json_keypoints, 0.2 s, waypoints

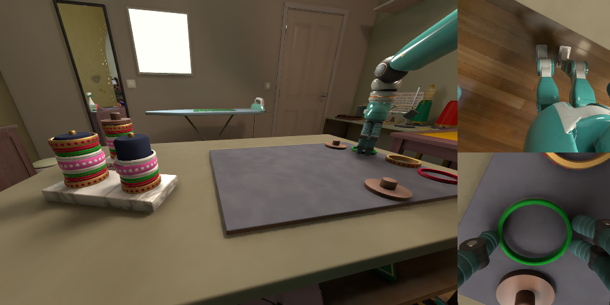R 331 -718 31, 2 0 -100, -24 97 -1, 63, tips 0 -39 146, 12 41 146, -12 40 147. L 328 179 304, 0 0 -100, 0 -100 0, 126, tips 0 75 145, 12 -74 147, -12 -74 147. Base. Head -34 20. Camera 181 -52 193, 78 -53 -34, -56 -83 0
{"right": {"points": [328.9, -717.8, 151.4, 341.2, -757.9, 31.7, 321.5, -677.7, 31.2], "thumb": [0.0, -39.5, 145.8], "index": [11.5, 40.7, 146.4], "middle": [-11.5, 39.8, 146.8]}, "left": {"points": [327.9, 178.6, 423.9, 327.7, 105.9, 303.7, 327.7, 252.0, 304.1], "thumb": [0.0, 75.1, 145.4], "index": [11.5, -74.0, 146.6], "middle": [-11.5, -74.0, 146.6]}, "base": [0.0, 0.0, 0.000], "head": [-0.595, 0.350]}

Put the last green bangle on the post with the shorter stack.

{"right": {"points": [334.3, -697.2, 169.4, 346.3, -735.9, 49.7, 327.3, -658.7, 49.2], "thumb": [0.0, -37.7, 145.7], "index": [11.5, 40.0, 146.3], "middle": [-11.5, 37.8, 146.8]}, "left": {"points": [330.2, 179.0, 423.7, 328.0, 106.6, 303.4, 328.1, 252.7, 304.1]}, "base": [-0.1, 0.4, 0.000], "head": [-0.592, 0.349]}
